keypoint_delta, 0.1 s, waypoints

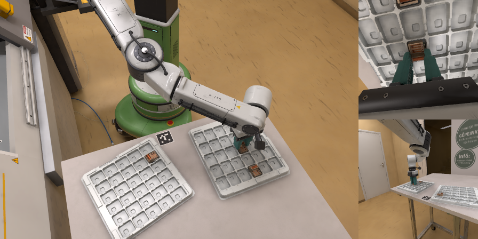R 222 824 488, 0 100 0, -93 0 -37, 25. Camera 856, 1 82 58, 100 -1 0

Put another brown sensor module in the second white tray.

R491471498477500491524500509
